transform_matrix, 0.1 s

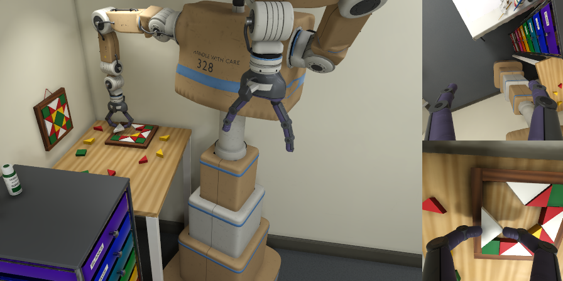R 11 -594 40, 0 0 -100, -39 92 0, 32, tips 0 -25 130, 0 24 131. L 409 257 480, 0 0 -100, 0 -100 0, 126, tips 0 75 146, 0 -74 147. Base. Camera 983 475 840, -74 -42 -53, -51 86 3
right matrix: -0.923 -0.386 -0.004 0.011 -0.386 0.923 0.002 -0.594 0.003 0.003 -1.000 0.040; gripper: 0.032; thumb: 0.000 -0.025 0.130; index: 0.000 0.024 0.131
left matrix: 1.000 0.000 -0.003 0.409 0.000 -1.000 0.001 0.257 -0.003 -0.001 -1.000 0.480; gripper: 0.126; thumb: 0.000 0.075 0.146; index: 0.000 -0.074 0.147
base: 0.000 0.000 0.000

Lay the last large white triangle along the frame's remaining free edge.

right matrix: -0.923 -0.386 -0.004 0.011 -0.386 0.923 0.002 -0.594 0.003 0.003 -1.000 0.039; gripper: 0.017; thumb: 0.000 -0.020 0.128; index: 0.000 0.016 0.128
left matrix: 1.000 0.000 -0.004 0.409 0.000 -1.000 0.001 0.257 -0.004 -0.001 -1.000 0.480
